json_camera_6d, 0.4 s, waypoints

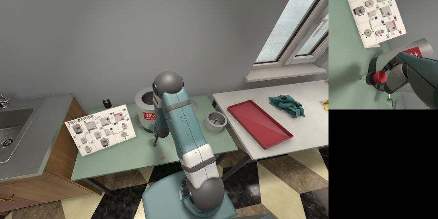R -57 166 954, 21 46 86, -72 -52 45, 19, tips 11 23 124, 15 69 125, 7 45 63. Base. Camera 990, 0 -67 -75
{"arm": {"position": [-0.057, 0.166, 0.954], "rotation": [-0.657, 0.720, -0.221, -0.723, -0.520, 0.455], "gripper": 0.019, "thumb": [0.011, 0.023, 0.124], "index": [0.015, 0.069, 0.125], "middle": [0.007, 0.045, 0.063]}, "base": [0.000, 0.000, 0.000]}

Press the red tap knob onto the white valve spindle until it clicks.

{"arm": {"position": [-0.056, 0.176, 0.964], "rotation": [-0.657, 0.720, -0.222, -0.722, -0.516, 0.462], "gripper": 0.004, "thumb": [0.019, 0.063, 0.107], "index": [0.022, 0.031, 0.108], "middle": [0.007, 0.045, 0.062]}, "base": [0.000, 0.000, 0.000]}
